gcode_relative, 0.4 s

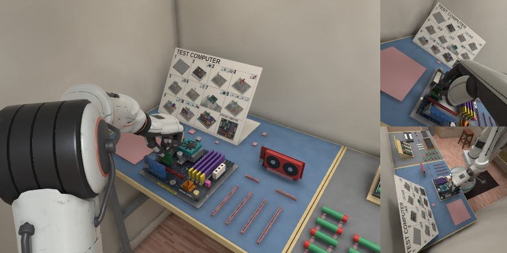R 502 553 72, 10 5 -99, 97 23 11, 0, tips 20 59 175, 33 75 177, 3 75 177, -14 61 80, -32 60 72. Base. Camera 136 -100 667, 49 67 -56, 79 -61 -4

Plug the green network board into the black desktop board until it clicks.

G91 G1 X2.7 Y4.5 Z22.7
